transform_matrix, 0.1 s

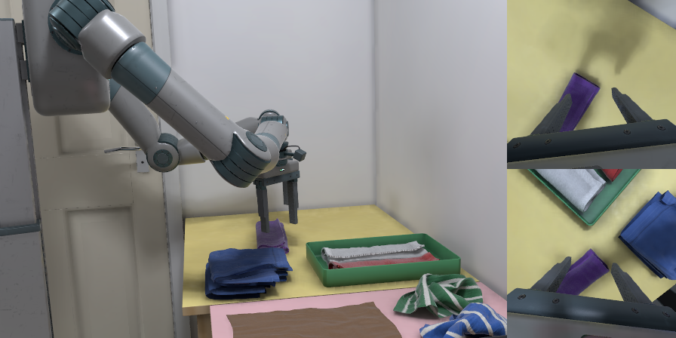R 550 -82 845, 2 0 -100, -94 -34 -2, 92. L 625 137 844, 2 -1 -100, 94 34 1, 92. Base. Camera -20 -1510 1267, 33 93 -17, 94 -34 -5
right matrix: 0.336 -0.941 0.025 0.550 -0.942 -0.336 -0.001 -0.082 0.009 -0.023 -1.000 0.845; gripper: 0.092
left matrix: -0.340 0.940 0.017 0.625 0.940 0.340 -0.008 0.137 -0.013 0.014 -1.000 0.844; gripper: 0.092
base: 0.000 0.000 0.000

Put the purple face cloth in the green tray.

right matrix: 0.509 -0.860 0.029 0.546 -0.860 -0.510 -0.007 -0.082 0.021 -0.021 -1.000 0.847; gripper: 0.096
left matrix: -0.513 0.858 0.026 0.621 0.858 0.513 -0.006 0.140 -0.019 0.019 -1.000 0.846; gripper: 0.096
